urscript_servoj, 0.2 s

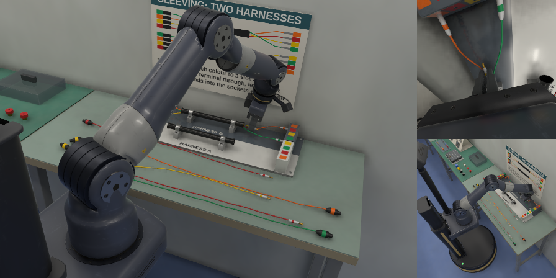R joints 16 59 56 15 60 -121, 659 -114 38, 15 19 -97, -98 -13 -17, 5. Torso joints 456. Base. Camera -381 -429 691, 76 34 -55, 44 -89 6
servoj([0.2714, 1.0265, 0.9843, 0.2634, 1.0539, -2.1160])
rq_move(242)
set_torso([0.456])
set_base([0.000, 0.000, 0.0000])

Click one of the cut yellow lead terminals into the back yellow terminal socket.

servoj([0.2888, 1.0177, 0.9513, 0.2524, 1.1000, -2.1175])
rq_move(255)
set_base([0.000, 0.000, 0.0005])
